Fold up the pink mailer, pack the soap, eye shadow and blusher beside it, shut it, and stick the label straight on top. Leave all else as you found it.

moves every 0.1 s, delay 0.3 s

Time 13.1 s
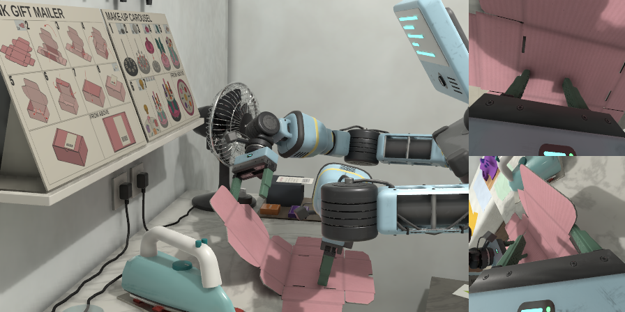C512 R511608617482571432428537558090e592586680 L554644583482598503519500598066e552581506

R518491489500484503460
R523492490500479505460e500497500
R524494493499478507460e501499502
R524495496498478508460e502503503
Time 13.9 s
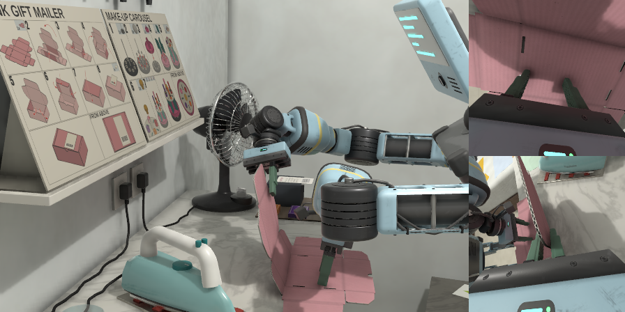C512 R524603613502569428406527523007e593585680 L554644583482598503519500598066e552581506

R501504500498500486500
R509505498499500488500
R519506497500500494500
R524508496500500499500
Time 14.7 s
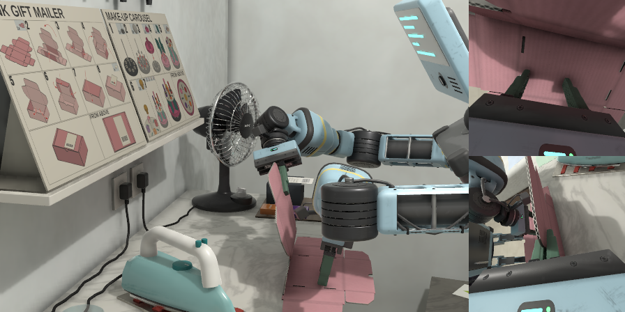C512 R534602612510567426406532516003e595587683 L554644583482598504520500598066e552581506

R518518497502500506500
R516519497502500506500
R514520497502500504500
R501512499501500498500
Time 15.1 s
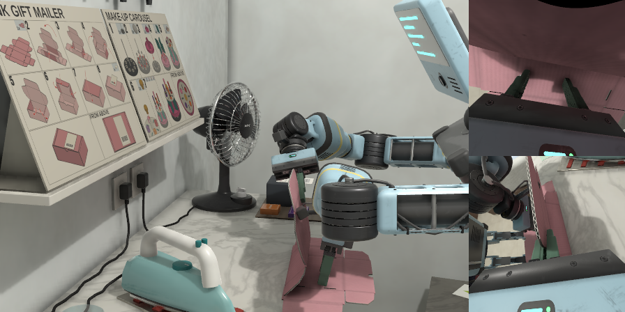C512 R543607610505568427404524516002e602591690 L554644583482598503520500598066e552581506

R487502502499500491500
R476496503499500488500
R472492504499501489500
R471493504500501491500
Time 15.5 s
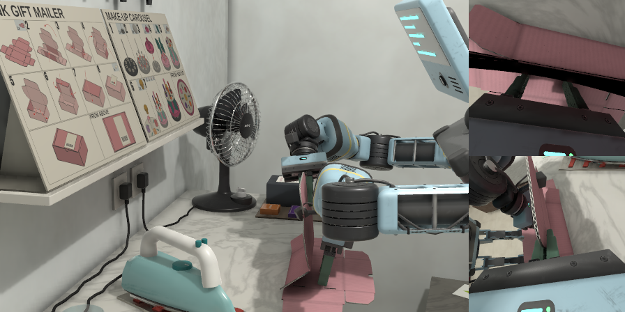C512 R546608610502569427403520515002e606592694 L554644583482598503520500598066e552581506

R470496505500501492500
R469499505500501493500
R470502505500501494500
R480503503
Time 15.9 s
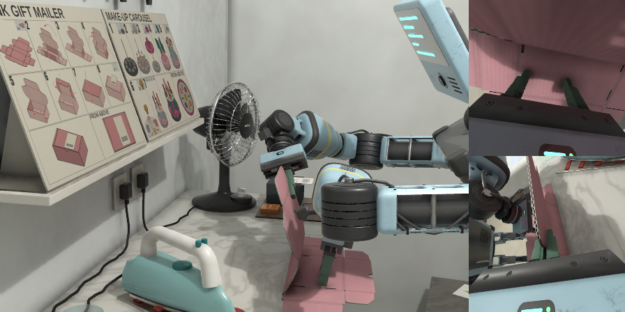C512 R535604612513566426407534514002e597589685 L554644583483598503520500598066e552581506

R491503502
hold
hold
R497502501501501499517
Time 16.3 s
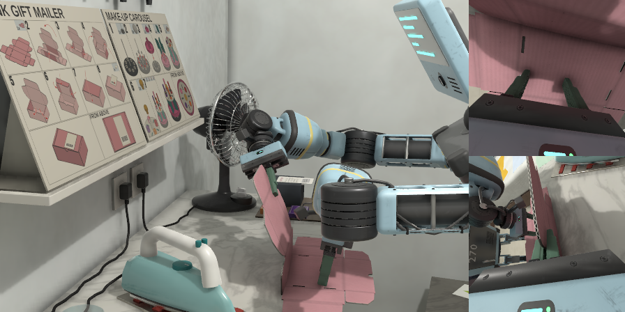C512 R526603613518564425410541514002e589586674 L554644583483598503520500598066e552581506

R496501502
R495500503500500499500
R495498504
R494490513500500499500
R493481523e498481498
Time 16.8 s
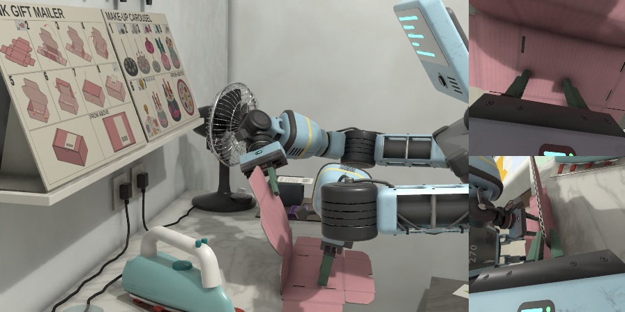C512 R525604613518564426410541515019e589586674 L554644583483598503520500598066e552581506

R492476528
R494479527
R504491515503500503500 L501505500
R515504503506500506500 L501501500
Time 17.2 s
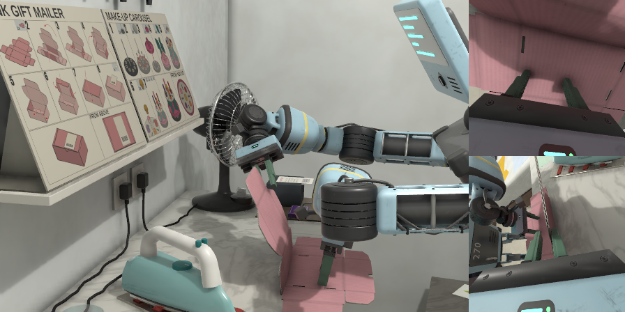C512 R523599619519564425411543514019e587581672 L554644583483598503520500598066e552581506

R522510498507500508500 L501497500
R523510497506500508500 L501493500
R524510497506500508500e522506528 L500490500
R529513496509500510500 L494494500500499497500
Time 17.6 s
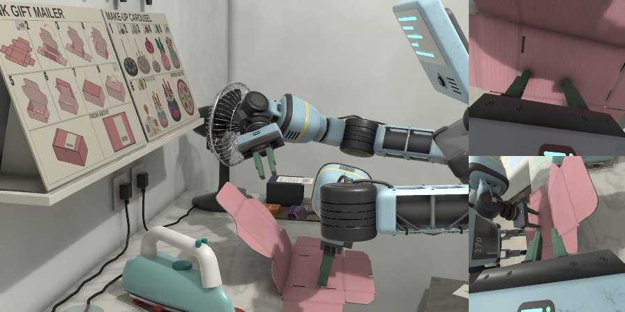C512 R525595626516568428409538516019e590578677 L554644583483599503520500598066e552581506

R536515495511499512500 L488499501499499494500
R540517494511499513500 L484502501498498492500
R543518494512499514500 L482501501498498491500
R546519494514499515500e530497524 L481501501498498491500
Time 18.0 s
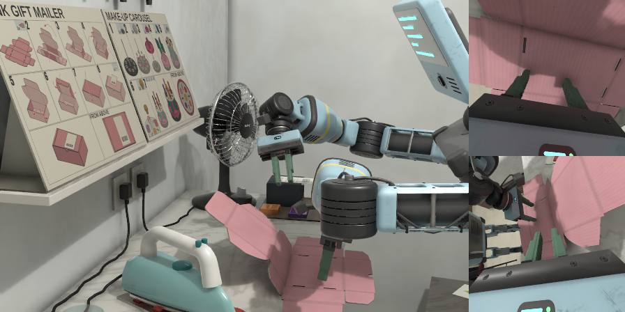C512 R536599624505577436405523520019e600582690 L553641583485599504519500598066e552579505

R548521490516499515500 L485505501499499493500e500502505
R549525484518500513500 L493510500
R546530477520501509500 L498514500
R541535470522502504500 L500516499
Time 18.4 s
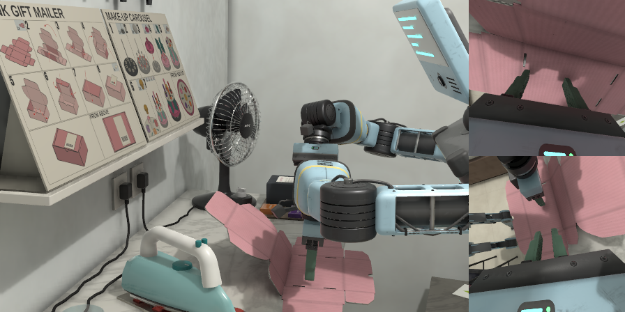C512 R554607622488587452402498521019e613583701 L546642583497600500516500599066e552581507

R537536467523502501500 L500513500
R535537466524503501500e439496435 L500514500
R534535468523503501500e443487422
R534533469523503501500e450491412
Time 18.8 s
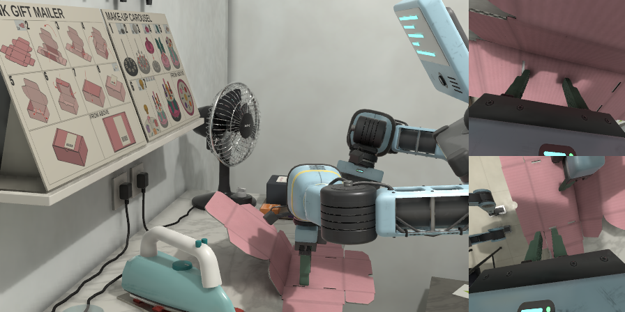C512 R574619613474594479404478519019e609581698 L544645584500600500516500599066e552582508

R526525476518503501500e466501425
R513513488
R503503498502501500500
R500500501500500499500
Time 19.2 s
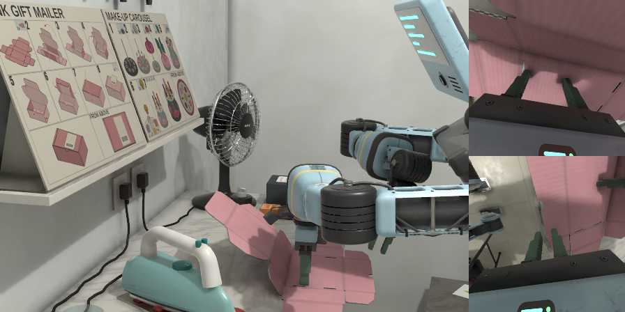C512 R590635599472595514405470513019e585578666 L544645584500600500516500599066e552582508

hold
R498501500
hold
R497507500501500505480e498495492
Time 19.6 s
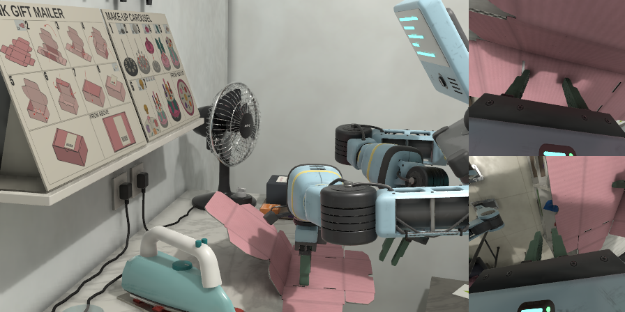C512 R594638596472593522406469512019e581579656 L544645584500600500516500599066e552583508

R495520501503499516500e494488474
R493530501504498524500e492492457
R493532502505497526500e493508450
R487524502504497522500e496512463
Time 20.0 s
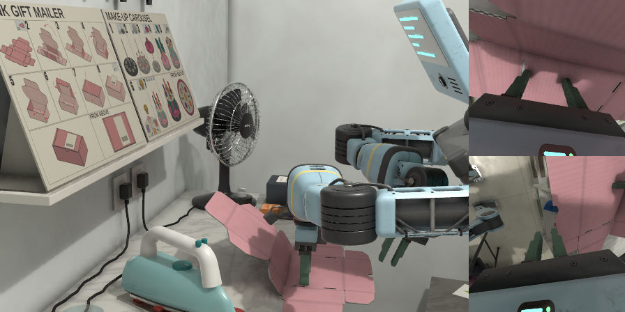C512 R593639596470593522407466512016e581578655 L544645584500600500516500599066e552583508

R475511504e500499494
R472496505499500501500e502484517
R482482504497500495500
R491475501493499492500
